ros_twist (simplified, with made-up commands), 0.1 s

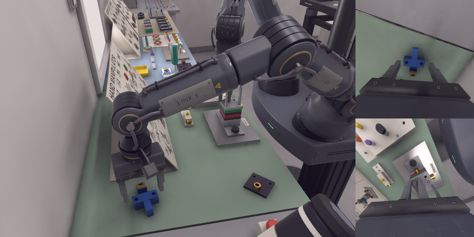R 344 31 892, -1 -1 -100, -91 42 0, 17. L 629 319 828, 0 0 -100, 97 23 0, 76. Base. Camera 587 753 1323, -10 -82 -56, -99 14 -4

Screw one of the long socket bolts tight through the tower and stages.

right_twist: {linear: {x: 0.000, y: -0.004, z: -0.002}, angular: {x: 0.10, y: 0.01, z: 2.04}}
right_gripper: {position: 0.017}
left_twist: {linear: {x: 0.000, y: 0.000, z: 0.000}, angular: {x: 0.00, y: 0.00, z: 0.00}}
left_gripper: {position: 0.076}
cmd_vel: {linear: {x: 0.000, y: 0.000}, angular: {z: 0.00}}
